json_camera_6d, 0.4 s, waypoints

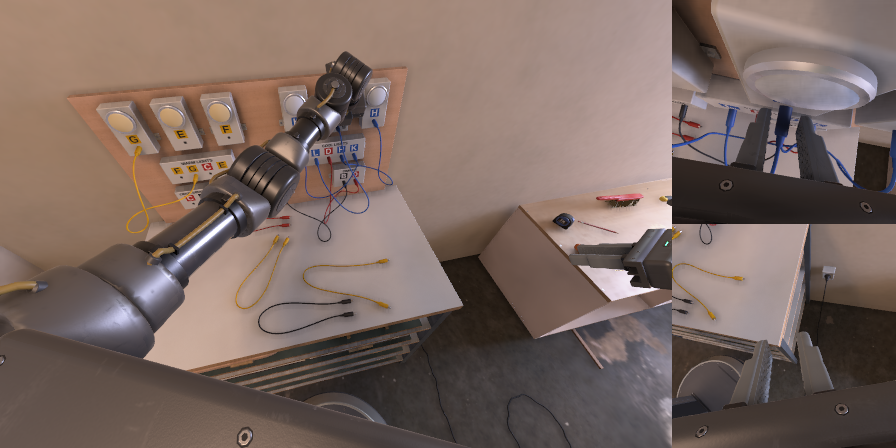R 473 59 485, -38 8 92, 81 -45 37, 25. L 6 -297 757, -12 11 99, 98 -16 14, 25. Base. Head 12 50. Camera 743, 0 -64 -77
{"right": {"position": [0.473, 0.059, 0.485], "rotation": [-0.444, -0.889, -0.107, 0.813, -0.451, 0.370], "gripper": 0.025}, "left": {"position": [0.006, -0.297, 0.757], "rotation": [-0.177, -0.980, 0.090, 0.976, -0.163, 0.141], "gripper": 0.025}, "base": [0.000, 0.000, 0.000], "head": [0.215, 0.874]}

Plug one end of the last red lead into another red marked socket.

{"right": {"position": [0.473, 0.059, 0.485], "rotation": [-0.445, -0.889, -0.108, 0.813, -0.451, 0.369], "gripper": 0.025}, "left": {"position": [0.024, -0.261, 0.690], "rotation": [0.016, -0.994, 0.104, 0.999, 0.011, -0.051], "gripper": 0.025}, "base": [0.000, 0.000, 0.000], "head": [0.215, 0.873]}
